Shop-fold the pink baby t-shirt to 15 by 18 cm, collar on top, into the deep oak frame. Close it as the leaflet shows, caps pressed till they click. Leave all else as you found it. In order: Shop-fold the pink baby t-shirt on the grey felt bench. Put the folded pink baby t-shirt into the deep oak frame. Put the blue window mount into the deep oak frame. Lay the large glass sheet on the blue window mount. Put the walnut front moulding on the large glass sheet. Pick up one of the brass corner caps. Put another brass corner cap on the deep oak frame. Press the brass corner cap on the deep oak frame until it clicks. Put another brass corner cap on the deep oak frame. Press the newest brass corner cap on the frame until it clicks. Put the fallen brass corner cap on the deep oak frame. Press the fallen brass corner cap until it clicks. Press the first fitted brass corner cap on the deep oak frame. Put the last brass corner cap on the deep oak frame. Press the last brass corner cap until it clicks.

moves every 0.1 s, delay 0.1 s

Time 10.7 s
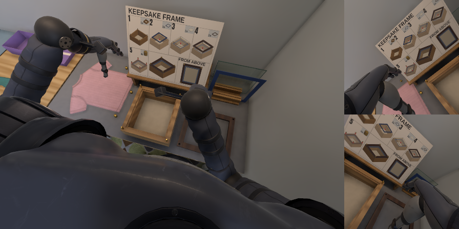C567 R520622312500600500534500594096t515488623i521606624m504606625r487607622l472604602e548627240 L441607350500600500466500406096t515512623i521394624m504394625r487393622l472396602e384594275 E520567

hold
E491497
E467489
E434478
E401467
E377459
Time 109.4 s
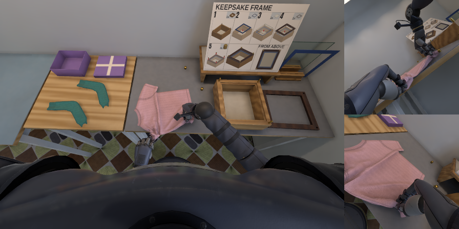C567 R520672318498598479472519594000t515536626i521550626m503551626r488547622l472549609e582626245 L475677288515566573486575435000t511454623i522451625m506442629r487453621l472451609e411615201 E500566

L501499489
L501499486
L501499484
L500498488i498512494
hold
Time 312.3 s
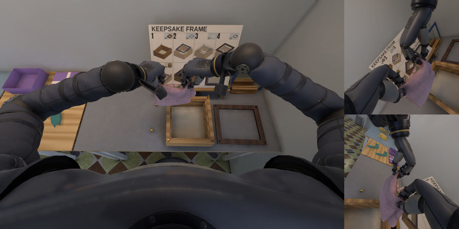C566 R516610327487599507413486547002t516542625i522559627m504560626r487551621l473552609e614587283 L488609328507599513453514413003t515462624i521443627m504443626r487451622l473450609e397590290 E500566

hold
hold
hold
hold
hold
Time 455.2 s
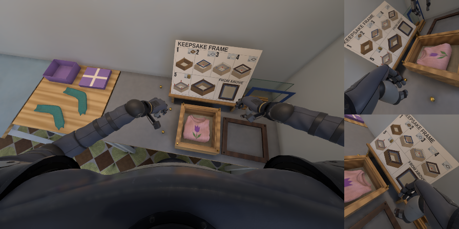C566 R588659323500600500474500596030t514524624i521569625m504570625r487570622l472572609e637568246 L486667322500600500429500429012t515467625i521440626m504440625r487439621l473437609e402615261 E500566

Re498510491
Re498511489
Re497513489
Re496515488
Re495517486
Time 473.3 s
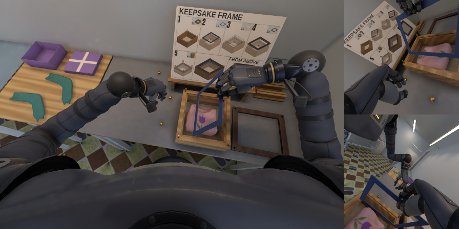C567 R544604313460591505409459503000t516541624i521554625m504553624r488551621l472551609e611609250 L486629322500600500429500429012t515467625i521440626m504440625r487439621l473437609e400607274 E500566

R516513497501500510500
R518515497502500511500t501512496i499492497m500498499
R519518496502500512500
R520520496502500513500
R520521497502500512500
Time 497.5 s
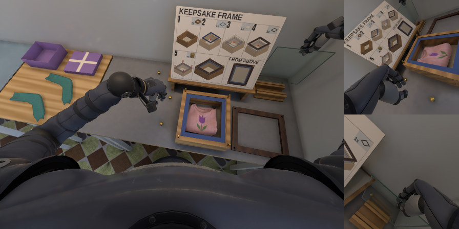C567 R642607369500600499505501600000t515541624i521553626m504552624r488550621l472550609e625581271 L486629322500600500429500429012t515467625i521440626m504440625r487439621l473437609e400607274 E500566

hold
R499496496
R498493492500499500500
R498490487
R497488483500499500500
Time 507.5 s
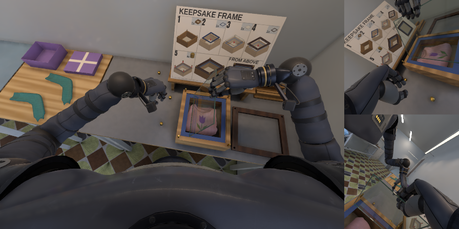C567 R538605313449586506414449499000t515541624i521553626m504553625r488550621l473550610e612608249 L486629322500600500429500429012t515467625i521440626m504440625r487439621l473437609e400607274 E500566

Rt502523489l502498499
R500500501
hold
R500500501501500500500
R500500500
R500501500
R501502500
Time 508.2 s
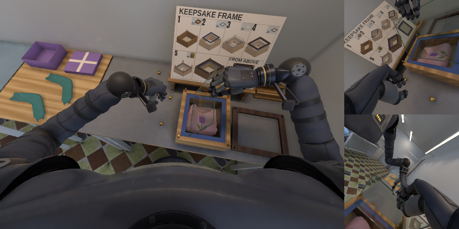C567 R538605314449586507414449498000t515541624i521553626m504553625r488550621l473550609e612608249 L486629322500600500429500429012t515467625i521440626m504440625r487439621l473437609e400607274 E500566

R501502499
R503502499500500501500
R504502499
R507502499500500502500
R509503498500500503500
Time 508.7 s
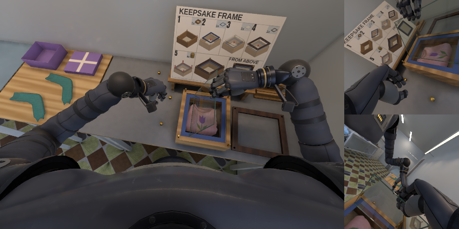C566 R539607314449586507414449498000t515541623i521553626m504553625r488550621l473550609e612608248 L486629322500600500429500429012t515467625i521440626m504440625r487439621l473437609e400607274 E500566

R510503498501500503500t501523490l500498499
R511504498501500503500
R512505498500500504500
R514506497500499504500
R514507497501500504500
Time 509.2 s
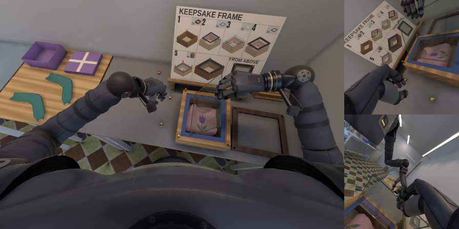C566 R545608313444582508417444498000t515540624i521553626m504552625r488550621l472549609e612609243 L486629322500600500429500429012t515467625i521440626m504440625r487439621l473437609e400608274 E500566

R514508497501500504500
R515509497501500504500
R515510497501500505500
R514510497501500505500
R513510498500499504500r500499499l500501500
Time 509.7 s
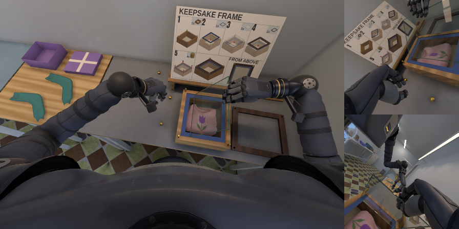C566 R553613311437577509423437497000t515540624i521553626m504552625r488549621l473548608e611610236 L486629322500600500429500429012t515467625i521440626m504440625r487439621l473437609e400608274 E500566

R512510498500499503500
R511510498501500503500
R509508498501500503500
R507506498
hold
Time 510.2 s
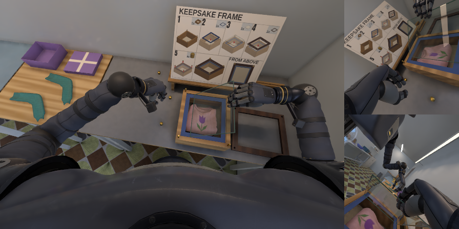C567 R559618310431572510427431496000t515540624i521553626m504552625r488549621l473549608e609611233 L486629322500600500429500429012t515467625i521440626m504440625r487439621l473437609e400607274 E500566

hold
hold
R502502500
R505505499501500501500
R508508498501500503500
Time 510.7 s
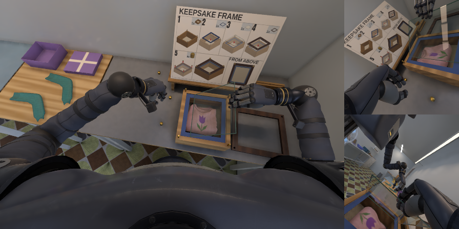C566 R560619310431572510428431496000t515540624i521553626m504552625r488549621l473549608e609611233 L486629322500600500429500429012t515467625i521440626m504440625r487439621l473437609e400607274 E500566

R510511498501499504500r500500501
R511514498501499504500
R511515498501500504500r500499499
R511516498501500504500r500497499
R511516498501500504500
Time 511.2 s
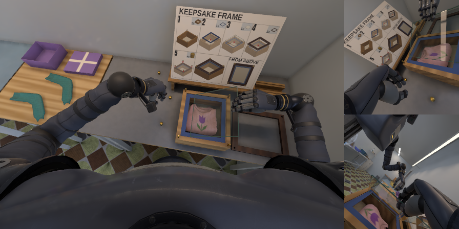C567 R565626309426566511433426495000t515540624i521553626m504552625r488549621l473549608e607613232 L486629322500600500429500429012t515467625i521440626m504440625r487439621l473437609e400607274 E500566

R510517498501500504500
R509517498501500503500
R508517498501499503500
R508517499501499504500
R507517499501500504500
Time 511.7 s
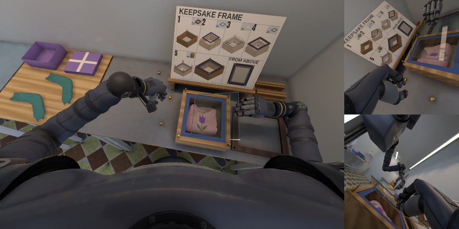C566 R570635308420560511440421494000t515539624i521552626m504552625r488547621l473549608e605615234 L486629322500600500429500429012t515467625i521440626m504440625r487439621l473437609e400608274 E500566

R506516499500500503500
R504515499500500502500
R504514500501500502500e502499506
R503514499501500502500e505496506
R503512499501500501500e504497506
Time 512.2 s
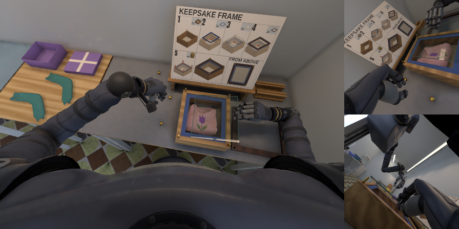C566 R573643308416553512446416493000t515538624i521553626m504552625r488547621l473549608e603616237 L486629322500600500429500429012t515467625i521440626m504440625r487439621l473437609e400608274 E500566

R502510500501500501500e501499506
R501509500e500501505
R501507500500500500500e499501504
R501506500e499501504
R501505500501500499500e500500503
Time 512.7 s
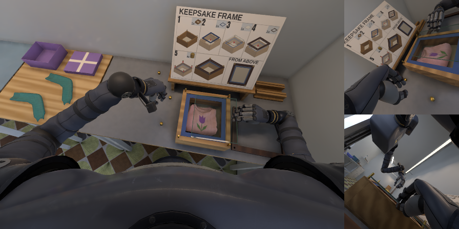C566 R574648308414550512449414493000t515538625i521553626m504552625r488547621l473549608e603616240 L486630322500600500429500429012t515467625i521440626m504440625r487439621l473437609e400608274 E500566

R501503500e501500502
R501502500500500499500e501500501
R500501500e501500500
Re501500499
hold
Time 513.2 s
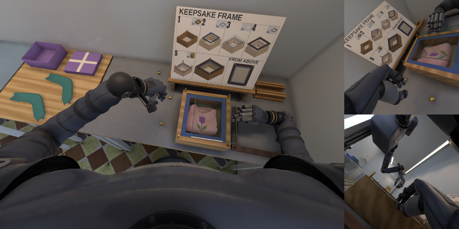C566 R574649308414549512450414492000t515538625i521553626m504553625r488547621l473549608e603616242 L486630322500600500429500429012t515467625i521440626m504440625r487439621l473437609e400608274 E500566

R500500500500500499500t500521492i499484493m499500500
Rt500507498i499494498m500499500
Rt499500500i498501500m500501500r500501500l500501500
Rt497499499i496503500m501503500r500503500l500502500
Rt499498499i499504500m500504500r500505500l500504500
Rt499498499i500505500m500505500r500505500l499505500
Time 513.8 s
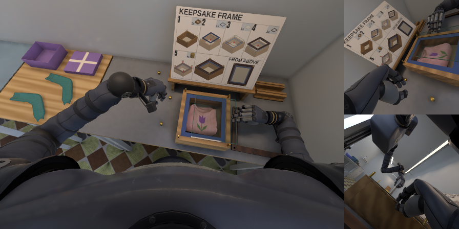C566 R574650308414549512450414493004t516534625i521554626m504553625r488548621l473550608e602617241 L486629322500600500429500429012t515467625i521440626m504440625r487439621l473437609e400608274 E500566

Rt499490499i500514500m500512500r500515501l499514501
Rt499487499i500513500m500512500r500512500l499517501
Rt499491499m500510500r500509500
Rt500498500r500509501l501509500
hold
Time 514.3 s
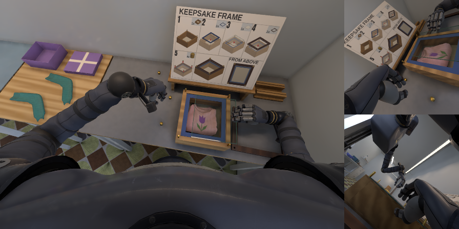C566 R574650308414550512449414492031t515522624i521568626m504567625r488563621l472568609e603616241 L486629322500600500429500429012t515467625i521440626m504440625r487439621l473437609e400608274 E500566

hold
Rt500501500
Rt500501500
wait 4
R501500500
R504500499
R507500498
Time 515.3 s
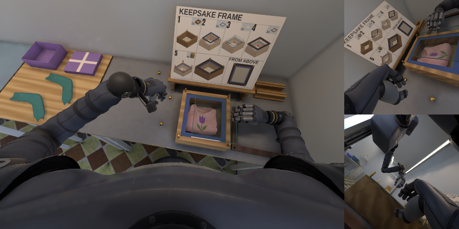C566 R574650308414550512449414492030t515524624i521569626m504569625r488570622l473572609e603616241 L486629322500600500429500429012t515467625i521440626m504440625r487439621l473437609e400608274 E500566

R508499498498501498500
R507499498497503496500
R506499497496504494500
R506498497495504493500
R506498498495503493500
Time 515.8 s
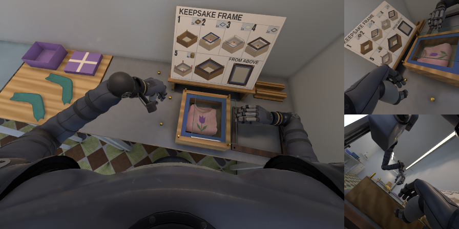C566 R578649307418556513443418499030t515524624i521569626m504569625r488570622l473572609e605615238 L486629322500600500429500429012t515467625i521440626m504440625r487439621l473437609e400608274 E500566

R506499498496502493500
R505499498497502492500
R505500498497502491500
R505499498497502492500
R505499498497502492500
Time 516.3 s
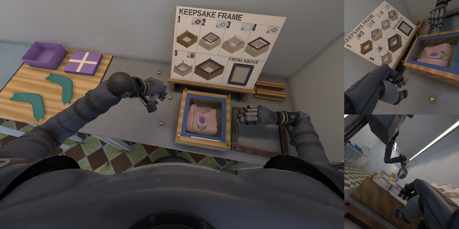C566 R581650305428568512432427507030t515524624i521569626m504569625r488570622l473572609e609612233 L486629322500600500429500429012t515467625i521440626m504440625r487439621l473437609e400608274 E500566

R505499499497502492500e510491491
R505499499497502492500
R505500499497502492500
R504500499498501491500
R503500499498501490500
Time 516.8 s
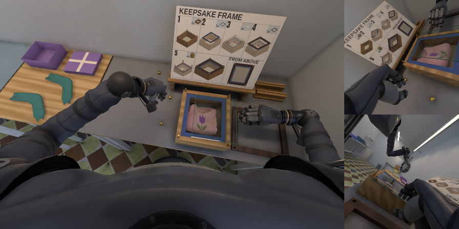C566 R585649305440579510422439513030t515524624i521569626m504569625r488570622l473572609e614607228 L486629322500600500429500429012t515467625i521440626m504440625r487439621l473437609e400607274 E500566

R502501499498500491500
R501501500499500492500
R499501500499500494500
R498500500499500496500
R499500500500500497500
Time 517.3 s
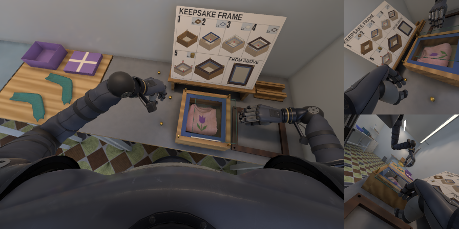C566 R585650305452587508414451515030t515524624i521569626m504569625r488570622l473572609e616604226 L486629322500600500429500429012t515467625i521440626m504440625r487439621l473437609e400607274 E500566

hold
hold
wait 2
R499500500
R498501500
R496501500
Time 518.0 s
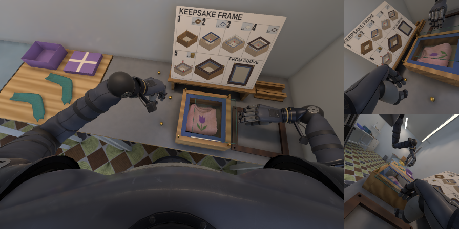C566 R585650305454588508413453515030t515524624i521569626m504569625r488570622l473572609e617603226 L486629322500600500429500429012t515467625i521440626m504440625r487439621l473437609e400607274 E500566

R495501501
R495501501
R495500501
R494500501
R493500501
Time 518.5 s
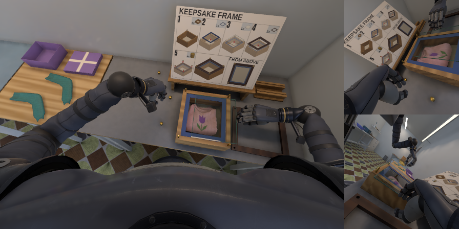C566 R583651305454588508413453515029t515524624i521568626m504569625r488570622l473572609e616604226 L486629322500600500429500429012t515467625i521440626m504440625r487439621l473437609e400607274 E500566

R493500501
R494500501
R494500501
R494500501
R494500501i499502499
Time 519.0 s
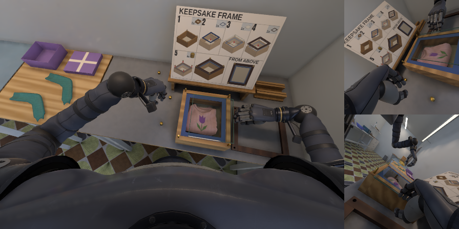C566 R579651306454588508413453515029t515524624i521568626m504569625r488570622l473572609e615605226 L486629322500600500429500429012t515467625i521440626m504440625r487439621l473437609e400607274 E500566

R494499501
R494499501
R494500501
R494500501i500502501
R494500501
